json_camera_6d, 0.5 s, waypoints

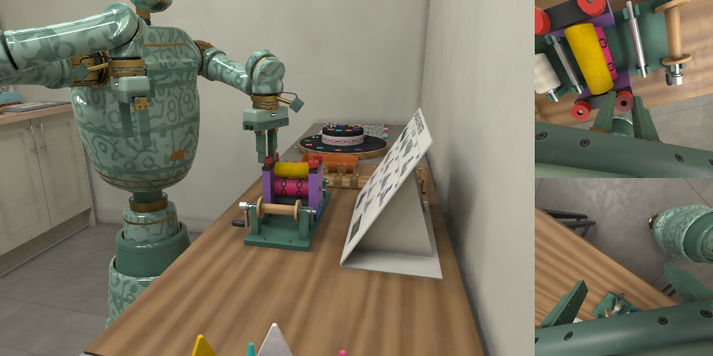R -270 -86 841, 3 95 30, -55 -24 80, 110. L -1 -52 1009, 2 95 30, -71 23 -67, 24. Base. Camera 424, -3 -95 -30
{"right": {"position": [-0.270, -0.086, 0.841], "rotation": [-0.836, 0.186, -0.517, -0.549, -0.235, 0.802], "gripper": 0.110}, "left": {"position": [-0.001, -0.052, 1.009], "rotation": [0.705, 0.197, -0.681, -0.709, 0.225, -0.669], "gripper": 0.024}, "base": [0.000, 0.000, 0.000]}

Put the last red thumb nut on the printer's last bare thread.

{"right": {"position": [-0.269, -0.086, 0.841], "rotation": [-0.836, 0.186, -0.517, -0.549, -0.235, 0.802], "gripper": 0.110}, "left": {"position": [0.001, -0.053, 1.011], "rotation": [-0.350, 0.291, -0.891, -0.937, -0.084, 0.340], "gripper": 0.020}, "base": [0.000, 0.000, 0.000]}
